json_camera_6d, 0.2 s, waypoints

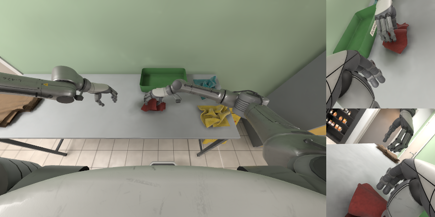R -77 -34 751, -41 52 75, -91 -17 -38, 60, tips 12 12 134, 25 89 136, 7 88 135, -11 89 131. L -322 -37 641, -10 61 79, -76 46 -45, 50, tips 13 -18 134, 25 -84 135, 7 -84 135, -12 -84 132. Base. Head 0 57. Camera 1454, 0 -54 -84
{"right": {"position": [-0.077, -0.034, 0.751], "rotation": [0.073, 0.838, -0.540, -0.907, -0.169, -0.385], "gripper": 0.060, "thumb": [0.012, 0.012, 0.134], "index": [0.025, 0.089, 0.136], "middle": [0.007, 0.088, 0.135], "ring": [-0.011, 0.089, 0.131]}, "left": {"position": [-0.322, -0.037, 0.641], "rotation": [0.637, 0.648, -0.418, -0.764, 0.458, -0.454], "gripper": 0.050, "thumb": [0.013, -0.018, 0.134], "index": [0.025, -0.084, 0.135], "middle": [0.007, -0.084, 0.135], "ring": [-0.012, -0.084, 0.132]}, "base": [0.000, 0.000, 0.000], "head": [0.001, 0.999]}

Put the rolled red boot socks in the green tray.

{"right": {"position": [-0.073, -0.034, 0.752], "rotation": [0.073, 0.839, -0.539, -0.938, -0.127, -0.324], "gripper": 0.059, "thumb": [0.013, 0.013, 0.134], "index": [0.025, 0.089, 0.136], "middle": [0.007, 0.088, 0.135], "ring": [-0.011, 0.090, 0.131]}, "left": {"position": [-0.322, -0.037, 0.641], "rotation": [0.637, 0.648, -0.418, -0.764, 0.458, -0.454], "gripper": 0.049, "thumb": [0.013, -0.018, 0.133], "index": [0.024, -0.084, 0.135], "middle": [0.007, -0.084, 0.136], "ring": [-0.012, -0.085, 0.132]}, "base": [0.000, 0.000, 0.000], "head": [0.002, 0.998]}
